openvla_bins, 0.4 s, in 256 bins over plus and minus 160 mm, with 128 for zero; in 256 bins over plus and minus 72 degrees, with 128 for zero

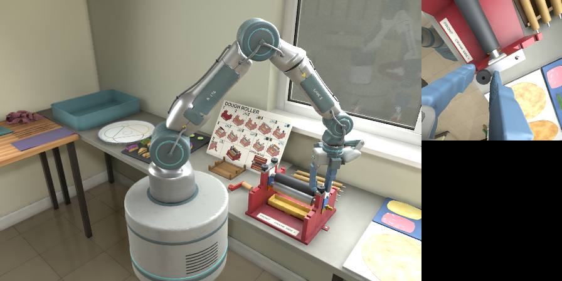R 402 165 1157, 0 90 43, 100 -2 5, 34. Base. Camera 838, 0 -90 -43

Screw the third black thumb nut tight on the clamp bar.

122 124 136 128 52 91 96 128 128 128
